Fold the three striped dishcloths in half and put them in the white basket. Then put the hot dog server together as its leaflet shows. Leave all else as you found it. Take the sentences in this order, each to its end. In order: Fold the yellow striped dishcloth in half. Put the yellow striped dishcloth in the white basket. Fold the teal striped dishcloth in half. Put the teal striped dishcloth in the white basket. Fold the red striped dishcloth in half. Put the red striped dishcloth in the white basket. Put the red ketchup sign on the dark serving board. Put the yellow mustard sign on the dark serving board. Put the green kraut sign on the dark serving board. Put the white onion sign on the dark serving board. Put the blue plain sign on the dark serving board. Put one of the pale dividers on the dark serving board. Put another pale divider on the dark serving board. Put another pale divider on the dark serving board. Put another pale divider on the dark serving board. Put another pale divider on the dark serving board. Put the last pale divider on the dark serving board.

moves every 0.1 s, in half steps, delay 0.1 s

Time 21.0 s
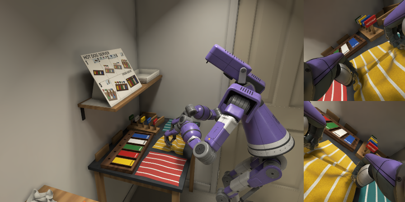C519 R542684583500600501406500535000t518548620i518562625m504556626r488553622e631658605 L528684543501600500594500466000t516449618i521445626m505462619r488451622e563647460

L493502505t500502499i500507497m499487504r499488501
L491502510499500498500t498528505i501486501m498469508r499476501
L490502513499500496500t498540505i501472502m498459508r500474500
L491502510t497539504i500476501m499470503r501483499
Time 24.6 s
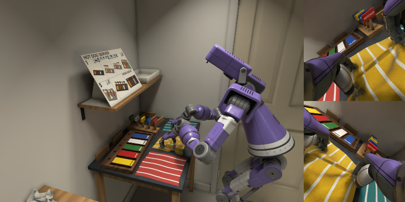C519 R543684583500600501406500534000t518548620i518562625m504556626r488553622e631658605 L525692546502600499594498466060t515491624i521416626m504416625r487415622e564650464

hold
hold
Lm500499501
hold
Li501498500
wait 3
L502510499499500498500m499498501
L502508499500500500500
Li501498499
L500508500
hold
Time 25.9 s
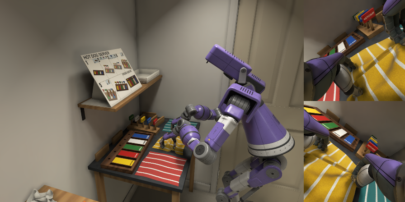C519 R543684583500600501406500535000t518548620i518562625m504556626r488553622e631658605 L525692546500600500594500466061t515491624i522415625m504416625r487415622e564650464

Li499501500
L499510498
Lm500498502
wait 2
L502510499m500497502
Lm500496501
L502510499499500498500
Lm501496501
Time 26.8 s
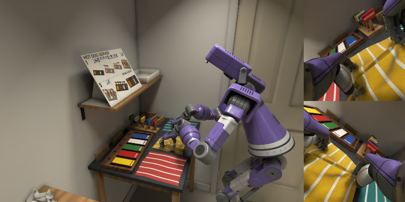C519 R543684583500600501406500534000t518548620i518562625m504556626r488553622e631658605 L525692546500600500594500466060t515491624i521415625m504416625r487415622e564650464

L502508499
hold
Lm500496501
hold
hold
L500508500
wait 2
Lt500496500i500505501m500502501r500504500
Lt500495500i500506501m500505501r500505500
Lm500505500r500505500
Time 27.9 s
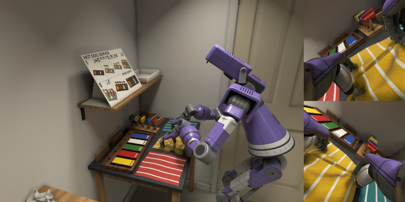C519 R543684583500600501406500535000t518548620i518562625m504556626r488553622e631658605 L525692546499600500594500466056t515489624i521418626m504417625r487418622e564650464

Lt500496500i500505500m500505500r500505500
Lt500496500m500505500r500505500
Lt500496500i500505500m500505500r500505500
Lt500496500m500502500r500505500
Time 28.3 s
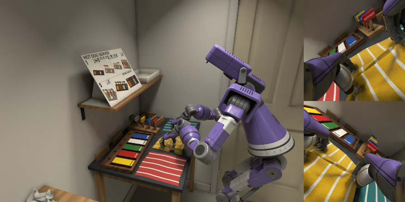C519 R543684583500600501406500535000t518548620i518562625m504556626r488553622e631658605 L525692546499600500594501466052t515486625i521419626m504418625r487424622e564650464

Lt500496500i500506500m500501500r500505500
Lt500496500r500505500
Lt500495500i500501500r500505500
Li500501499r500505500
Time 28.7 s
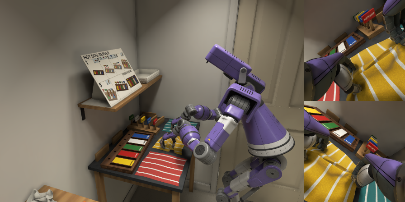C519 R543684583500600501406500534000t518548620i518562625m504556626r488553622e631658605 L525692546499600500594501466049t515482625i521419626m504418625r487431622e564650464

Lt500495500m500501500r500505500
Lt500495500i500500499m500501500r500505500
Lt500495500i500499500m500501500r500505500
Lt500494499m500501500r500505500
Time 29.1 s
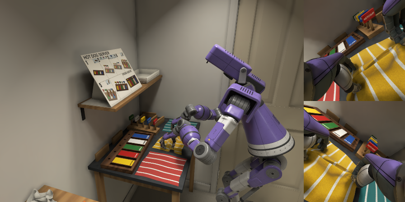C519 R543684583500600501406500534000t518548620i518562625m504556626r488553622e631658605 L525692546500600500594500466048t515481625i521419625m504416625r487437622e564650464

Lt500494499m500501500r500505500
L500506500500500500500t500497499i500501500r500502500
Lt501483496i500510499m500505500r500483500
Lt503469490i500518497m500510499
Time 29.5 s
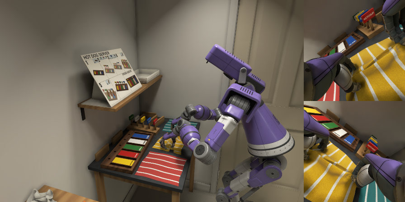C519 R543684583500600501406500535000t518548620i518562625m504556626r488553622e631658605 L525692546500600500594500466040t515474624i521421625m504417625r487437622e564650464

L502508499t504463484i500523495m501513497r500487500
Lt503474488i500518496m501515498r500499500
Lt501487494i499512497m500513498r500505500
L502506499t502489496i499514496m500509499r500507500
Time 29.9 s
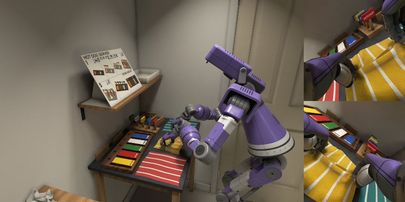C519 R543684583500600501406500534000t518548620i518562625m504556626r488553622e631658605 L525692546500600500594500466000t517447614i521436623m504430623r487426622e565650464

Lt502487495i499516495m500507499r500507500
Lt502487494i500517495m500507499
Lt502486493i500519494m500508498r500504500
Lt502485492m500508497
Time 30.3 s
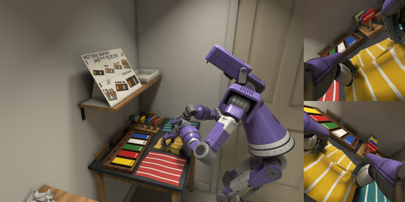C519 R543684583500600501406500534000t518548620i518562625m504556626r488553622e631658605 L525692546499600500594501466000t517446616i521435624m504433624r487434622e565650464

Li499520493m500508497r500503500
Lt502484491m501509497
L500508500i499521492
Lr500501500
Lm500509497
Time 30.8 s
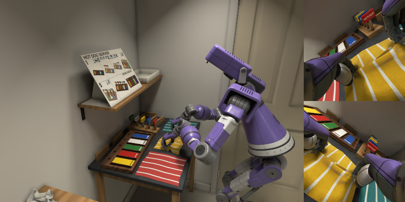C519 R543684583500600501406500535000t518548620i518562625m504556626r488553622e631658605 L525692546500600500594500466000t517445617i520435625m504434624r487437622e565650464

Lt502484490i499522492
L499506498
Lr500501500
L499508498t503483490
hold
Lm500509497
Lr500501499
hold
Li500523491
Lr500501500
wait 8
R498498501 L501498497
R498494501 L503488497
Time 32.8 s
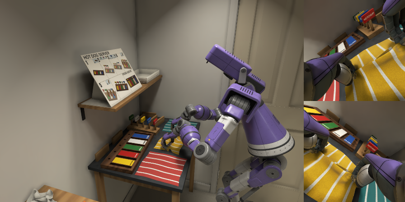C519 R543684583500600501406500534000t518548620i518562625m504556626r488553622e631658605 L525692546500600500594500466000t517445617i520434625m504435625r487438622e565650464

R498486501 L504474499t503482489m501509496
R498482501 L504464499
R498480501 L501458497499502498500i500524491
R498476501 L501454497
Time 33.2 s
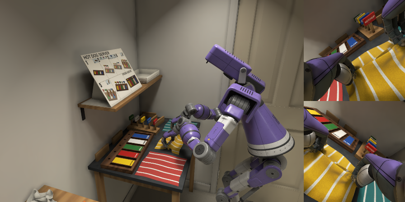C519 R542681583500600501406500535000t518548620i518562625m504556626r488553622e630658605 L526687546500600500594500466000t517445617i520434625m504435624r487439621e564649463

R496474501 L500454500
R496470501498500501500 L500454500r500501500
R496468501e483482517 L500454500
R496466501e480472530 L498452501
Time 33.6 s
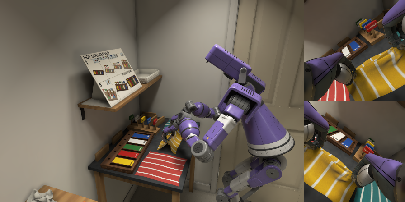C519 R541675584500600500406500534000t518548620i518562625m504556626r488553622e627655607 L526676546501600500594499465000t517445617i520434626m504435624r487439622e560646465

R495462504e476466531 L500454500
R497460503e476466527 L498454501
R496456501e477470518 L498454501
R496456501e478476509 L498456501
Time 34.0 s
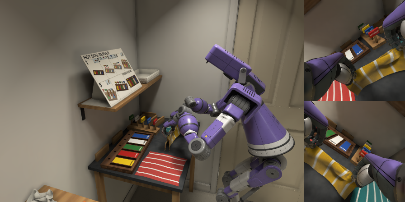C519 R541666584500600500406500535000t518548620i518562625m504556626r488553622e622648613 L526665546501600500594499465000t517445617i520434626m504435624r487439622e556643467

R494454502e475470514 L498454501
R494450502e473462519 L499454503
R497454503e477466513 L497462503
R496460501e481474506 L496466501
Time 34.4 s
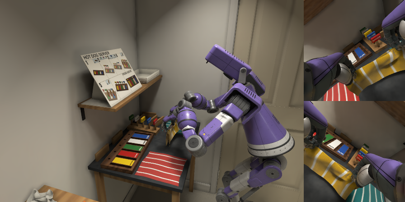C519 R540657585500600500406500534000t518548620i518562625m504556626r488553622e618643615 L525657546501600500594499465000t517445617i520434626m504435624r487439622e553641469

R496470501e485478506 L497476499
R498480501e488482509 L498486501
R498490501e494488507 L498492501
L500498500
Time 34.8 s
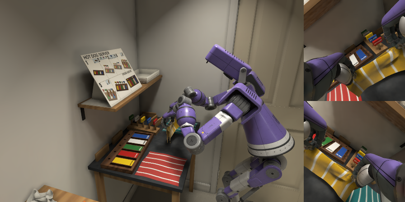C519 R539650585500600500406500534000t518548620i518562625m504556626r488553622e615638617 L525651546501600500594499465000t517445617i520434626m504435624r487439622e551639472

R500500500
hold
hold
hold
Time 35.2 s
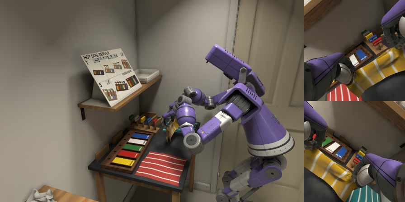C519 R539650585500600500406500534000t518548620i518562625m504556626r488553622e615638617 L525651546501600499594499465000t517445617i520434626m504435624r487439622e551639472

hold
hold
hold
hold
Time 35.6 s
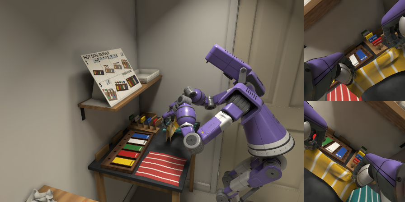C519 R539650585500600500406500534000t518548620i518562625m504556626r488553622e615638617 L525651546501600499594499465000t517445617i520434626m504435624r487439622e551639472

hold
hold
hold
hold
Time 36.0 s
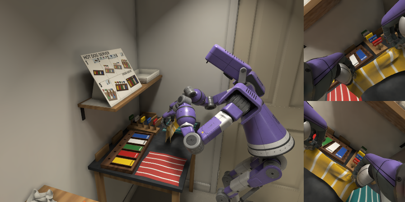C519 R539650585500600500406500534000t518548620i518562625m504556626r488553622e615638617 L525651546501600499594499465000t517445617i520434626m504435624r487439622e551639472

hold
hold
hold
hold
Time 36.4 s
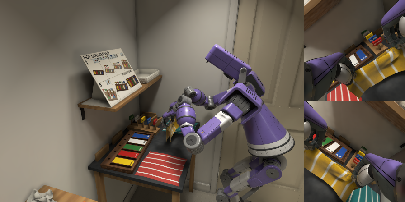C519 R539650585500600500406500534000t518548620i518562625m504556626r488553622e615638617 L525651546501600499594499465000t517445617i520434626m504435624r487439622e551639472

hold
hold
hold
B499502499
B498508495
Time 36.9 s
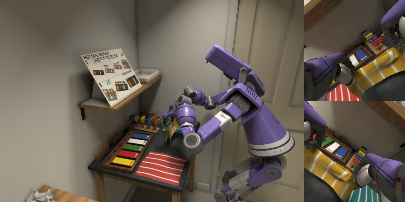C519 R539650585500600500406500535000t518548620i518562625m504556626r488553622e615638617 L525651546501600499594499465000t517445617i520434626m504435624r487439622e551639471

B497516490
L498500496m500509497 B495523486
B493529483
B493531482
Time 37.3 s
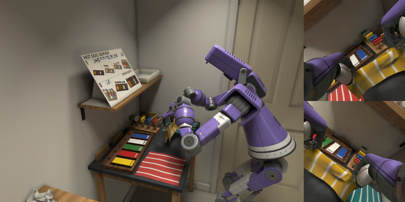C519 R538650580500600500408500538000t518548620i518562625m504556626r488553622e615638610 L523651542501600499592499461000t517445617i520434626m504435625r487439622e546639467

Lt503482489 B493532481
Li500525490m501509496 B493530481
B493528483
B495522487
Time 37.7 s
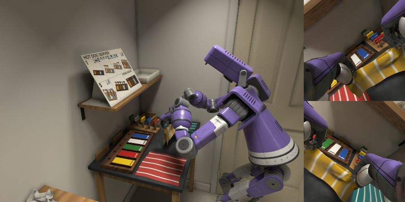C519 R537650573500600500410500543000t518548620i518562625m504556626r488553622e616638599 L519651536501600499590499456000t519445617i523434626m504436625r487439622e538639460

B497516491
B498507495
hold
hold
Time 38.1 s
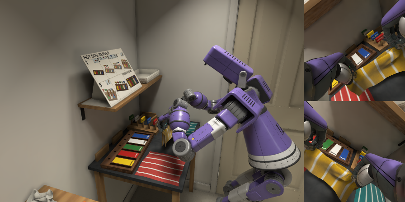C519 R536650571500600500411500545000t518548620i518562625m504556626r488553622e615638595 L518651534501600499589499455000t519445617i523434626m505436624r487439622e536639458

hold
hold
Lt501482489r500501500
hold
